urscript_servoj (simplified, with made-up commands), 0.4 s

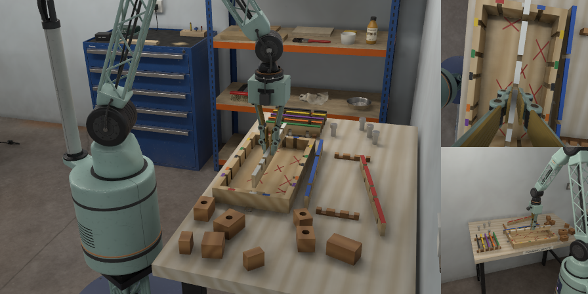R joints 50 16 131 -1 33 -75, 361 -403 953, 0 -1 -100, 42 -91 1, 11. Torso joints 21. Base. Camera -787 -1360 1682, 62 65 -44, 71 -71 -4
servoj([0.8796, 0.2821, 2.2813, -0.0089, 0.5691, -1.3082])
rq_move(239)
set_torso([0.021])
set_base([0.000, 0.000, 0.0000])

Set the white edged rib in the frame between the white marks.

servoj([0.8814, 0.2889, 2.2787, -0.0036, 0.5725, -1.3149])
rq_move(255)
set_base([0.000, 0.000, -0.0002])
